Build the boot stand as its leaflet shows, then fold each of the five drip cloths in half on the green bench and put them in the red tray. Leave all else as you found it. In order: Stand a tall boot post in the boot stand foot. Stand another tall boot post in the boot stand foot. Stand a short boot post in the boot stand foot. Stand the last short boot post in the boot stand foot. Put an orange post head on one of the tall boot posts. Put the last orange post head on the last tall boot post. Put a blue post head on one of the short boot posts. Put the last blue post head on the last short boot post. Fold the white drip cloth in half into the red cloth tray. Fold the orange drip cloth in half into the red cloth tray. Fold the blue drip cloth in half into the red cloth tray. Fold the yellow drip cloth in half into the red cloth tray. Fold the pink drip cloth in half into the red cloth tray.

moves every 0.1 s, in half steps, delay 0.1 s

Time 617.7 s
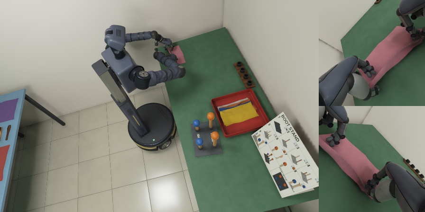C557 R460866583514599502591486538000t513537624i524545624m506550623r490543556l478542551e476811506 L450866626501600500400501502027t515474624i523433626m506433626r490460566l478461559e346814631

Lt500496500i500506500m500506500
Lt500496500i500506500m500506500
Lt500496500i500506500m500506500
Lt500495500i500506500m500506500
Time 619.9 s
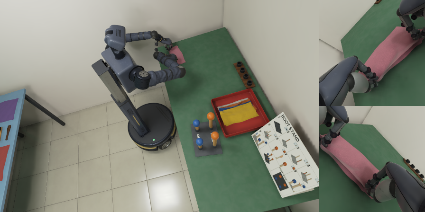C557 R460866583514599502591486538000t513537624i524545624m506550623r490543556l478542551e476811506 L450866626501600500400501502000t516463626i524451625m509450627r490459559l479460553e346813631

R503490499 L504490501500502496500l500499499
R503488499501500496500 L504488500500502494500r500499499l500499499
R502484501501500496500 L504486500502502494500r500499499
R504482501501500496500 L506482500502502494500
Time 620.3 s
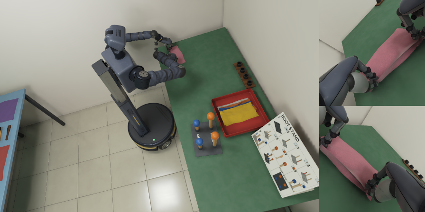C557 R460864583516599503591485538000t513537624i524545624m506550623r490543556l478542551e477811506 L451864626504600500400503503000t516463626i524451625m509450627r490458557l478458551e345813631

R506478500 L510478502501502492500r500499499
R510476502501500498500 L513476500
R515474501 L515474501501500496500
R516474502 L518472503501500496500
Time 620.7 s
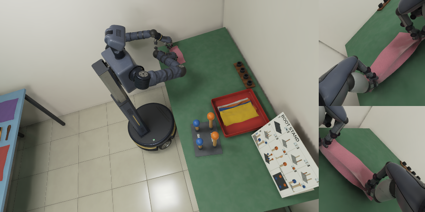C557 R462859583518598504591482538000t513537624i524545624m506550623r490543556l478542551e478809506 L453860626508600501400508504000t515463626i524451625m509450627r490457556l478458551e345812632

R516472502499500502500 L518472503500500496500
R518472503e513478499 L518472503
R518472503499498502500 L518472504501500498500e517488506
R518472503499498502500 L518472503501500498500
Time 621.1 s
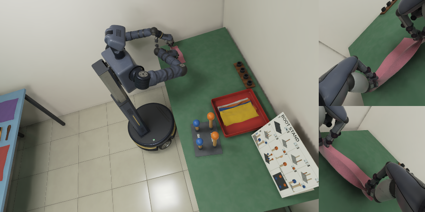C557 R465854584517599504591483538000t513537624i524545624m506550623r490543556l478542551e480805506 L457854627511599501401511504000t515463626i524451625m509450627r490457556l478458551e348812632

R516472502 L518470503501500496500
R518472503499500502500 L518472503
R518472503499498502500 L518472503501500498500
R518472503499498502500 L518472503
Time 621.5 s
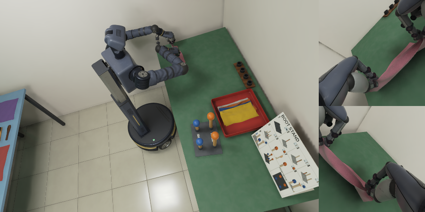C557 R469848584516599503591484539000t513537624i524545624m506550623r490543556l478542551e482801505 L460848628512599502401512504000t515463626i524451625m509450627r490457556l478458551e352810633

R518470503499500502500 L520472503501500498500
R516472504 L520472503501502498500
R516472504 L518472503
R516474502 L518472503
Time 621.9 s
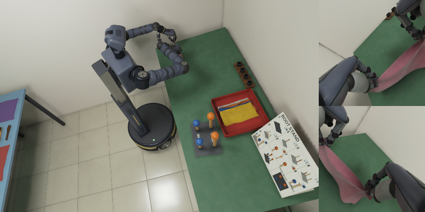C557 R473842585514599503591486539000t513537624i524545624m506550623r490543556l478542551e484798504 L465842629513599502401513505000t515463626i524451625m509450627r490457556l478458551e356808634

R516474502 L516474502
R515478501500502500500 L515478501500502500500
R513482500 L512480502
R510484502 L510484502
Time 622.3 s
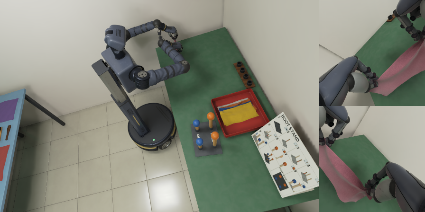C557 R476837586514599503591486539000t513537624i524545624m506550623r490543556l478542551e485796504 L468837629513599502401513505000t515463626i524451625m509450627r490457556l478458551e360807634

R508486501 L510488502
R506488500e504488500 L508490501
R504492500e504488500 L504492500
R502496501 L502494501
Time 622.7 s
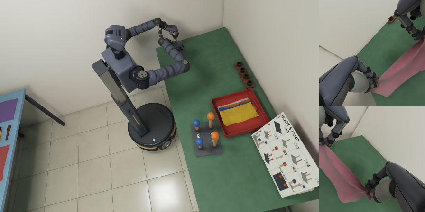C557 R478833586514599503591486538000t513537624i524545624m506550623r490543556l478542551e486794503 L471834629513599502401513506000t515463626i524451625m509450627r490457556l478458551e363806634

hold
hold
hold
hold
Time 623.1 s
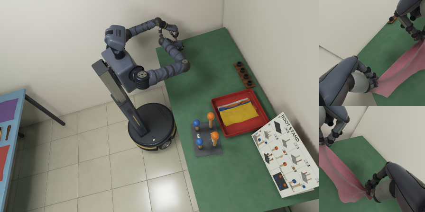C557 R478833586514599503591486538000t513537624i524545624m506550623r490543556l478542551e486793503 L471833630514599502401513506000t515463626i524451625m509450627r490457556l478458551e363806634

hold
hold
hold
hold
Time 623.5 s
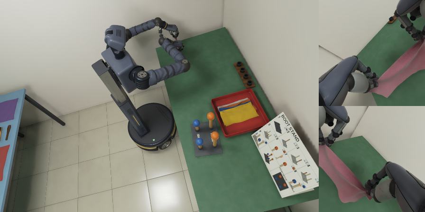C557 R478833586514599503591486538000t513537624i524545624m506550623r490543556l478542551e486793503 L471833630514599502401513506000t515463626i524451625m509450627r490457556l478458551e363806634

hold
hold
hold
hold
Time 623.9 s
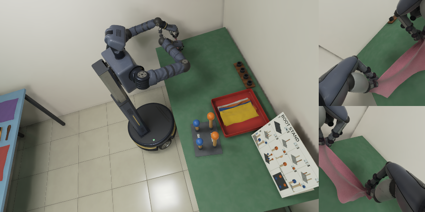C557 R478833586514599503591486538000t513537624i524545624m506550623r490543556l478542551e486793503 L471833630514599502401513506000t515463626i524451625m509450627r490457556l478458551e363806634

hold
hold
hold
hold
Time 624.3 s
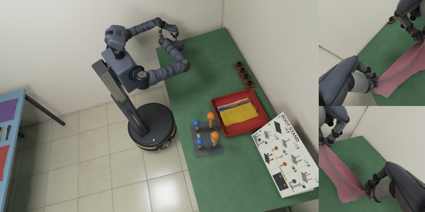C557 R478833586514599503591486538000t513537624i524545624m506550623r490543556l478542551e486793503 L471833630514599502401513506000t515463626i524451625m509450627r490457556l478458551e363806634

hold
hold
hold
hold
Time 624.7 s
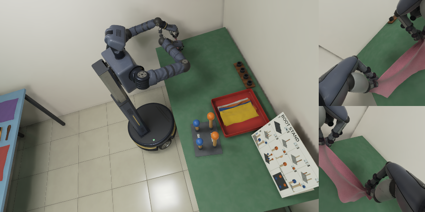C557 R478833586514599503591486538000t513537624i524545624m506550623r490543556l478542551e486793503 L471833630514599502401513506000t515463626i524451625m509450627r490457556l478458551e363806634

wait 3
R500498500
R497494503 L497494503
R491488507 L493488508
R485482511 L487482512
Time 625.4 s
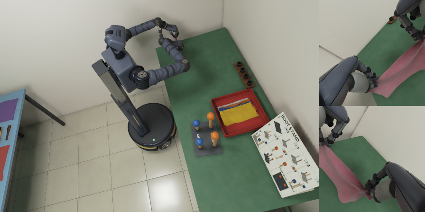C557 R478833586514599503591486538000t513537624i524545624m506550623r490543556l478542551e486793504 L471833630513599502401513506000t515463626i524451625m509450627r490457556l478458551e363806634

R482476514500502500500 L481476516
R477470521 L477468521
R474464524 L474464524500502500500
R471462525 L472462524
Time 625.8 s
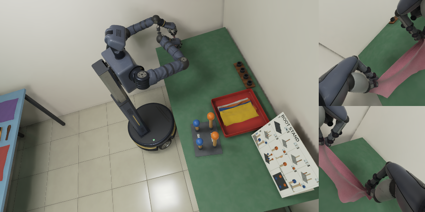C557 R474828590514599503592486538000t513537624i524545624m506550623r490543556l478542551e484791509 L467827633514599502401514506000t515463626i524451625m509450627r490457556l478458551e360803636

R471462525e485464535 L471462525
R474466522e489452530 L476466523
R480472518e491450524 L480472518
R485480511e494462515 L486480514
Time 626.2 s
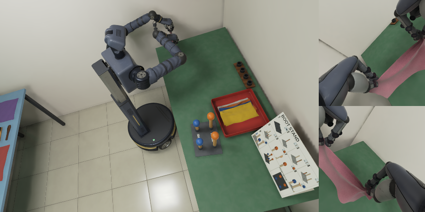C557 R469821595514599503592486538000t513537624i524545624m506550623r490543556l478542551e481784516 L462821638514599502401514507000t515463626i524451625m509450627r490457556l478458551e355799638

R491486507e496470509 L490486509
R494492504
hold
L500500500
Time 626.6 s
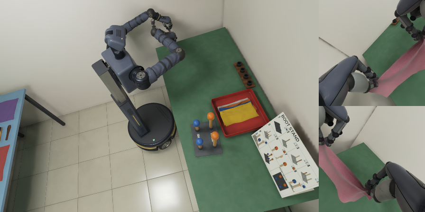C557 R466817597514599502592486538000t513537624i524545624m506550623r490543556l478542551e480777518 L459817641514599502401513507000t515463626i524451625m509450627r490457556l478458551e354798638

hold
hold
hold
hold
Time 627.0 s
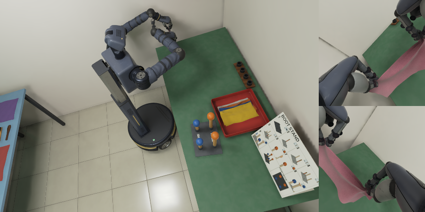C557 R466816597514599503592486538000t513537624i524545624m506550623r490543556l478542551e480777518 L459817641514599502401513507000t515463626i524451625m509450627r490457556l478458551e354798638

hold
B500500499
B502500494
B504500486
